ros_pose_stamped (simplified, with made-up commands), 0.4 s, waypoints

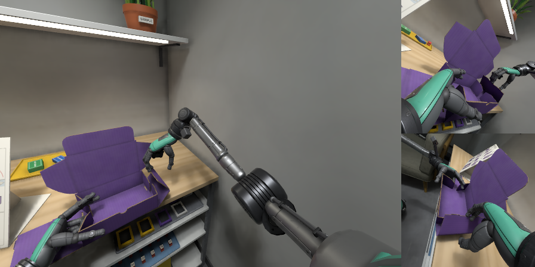R 630 -127 123, -7 3 -100, 26 96 1, 55, tips 15 14 124, 24 86 125, 6 81 125, -9 41 66, -21 39 59. L 544 81 61, 18 -98 -8, -96 -16 -22, 96, tips 17 4 125, 23 -122 117, 2 -119 126, -10 -41 66, -21 -39 60. Base. Head -26 17. Camera 151 -41 489, 81 -42 -42, -43 -90 6
right_pose: {position: {x: 0.6304, y: -0.1267, z: 0.1232}, orientation: {x: -0.133, y: -0.990, z: -0.009, w: 0.037}}
right_gripper: {position: 0.0549}
right_thumb: {thumb_x: 0.0150, thumb_y: 0.0137, thumb_z: 0.1241}
right_index: {index_x: 0.0240, index_y: 0.0861, index_z: 0.1252}
right_middle: {middle_x: 0.0059, middle_y: 0.0811, middle_z: 0.1250}
right_ring: {ring_x: -0.0095, ring_y: 0.0405, ring_z: 0.0659}
right_little: {little_x: -0.0214, little_y: 0.0393, little_z: 0.0594}
left_pose: {position: {x: 0.5442, y: 0.0810, z: 0.0613}, orientation: {x: 0.508, y: -0.529, z: 0.567, w: 0.374}}
left_gripper: {position: 0.0960}
left_thumb: {thumb_x: 0.0166, thumb_y: 0.0040, thumb_z: 0.1253}
left_index: {index_x: 0.0231, index_y: -0.1216, index_z: 0.1166}
left_middle: {middle_x: 0.0021, middle_y: -0.1188, middle_z: 0.1265}
left_ring: {ring_x: -0.0096, ring_y: -0.0407, ring_z: 0.0659}
left_little: {little_x: -0.0214, little_y: -0.0390, little_z: 0.0597}
base: {forward: 0.0000, left: 0.0000, turn_left: 0.000}
head: {pan: -0.454, tilt: 0.299}

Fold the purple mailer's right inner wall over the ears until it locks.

right_pose: {position: {x: 0.6223, y: -0.1088, z: 0.1062}, orientation: {x: 0.001, y: -1.000, z: 0.000, w: -0.012}}
right_gripper: {position: 0.0544}
right_thumb: {thumb_x: 0.0151, thumb_y: 0.0134, thumb_z: 0.1241}
right_index: {index_x: 0.0229, index_y: 0.0790, index_z: 0.1251}
right_middle: {middle_x: 0.0074, middle_y: 0.0859, middle_z: 0.1265}
right_ring: {ring_x: -0.0095, ring_y: 0.0406, ring_z: 0.0660}
right_little: {little_x: -0.0212, little_y: 0.0393, little_z: 0.0597}
left_pose: {position: {x: 0.5448, y: 0.0803, z: 0.0605}, orientation: {x: 0.509, y: -0.527, z: 0.566, w: 0.377}}
left_thumb: {thumb_x: 0.0163, thumb_y: 0.0022, thumb_z: 0.1261}
left_index: {index_x: 0.0231, index_y: -0.1224, index_z: 0.1164}
left_middle: {middle_x: 0.0055, middle_y: -0.1258, middle_z: 0.1208}
left_ring: {ring_x: -0.0097, ring_y: -0.0409, ring_z: 0.0651}
left_little: {little_x: -0.0210, little_y: -0.0398, little_z: 0.0590}
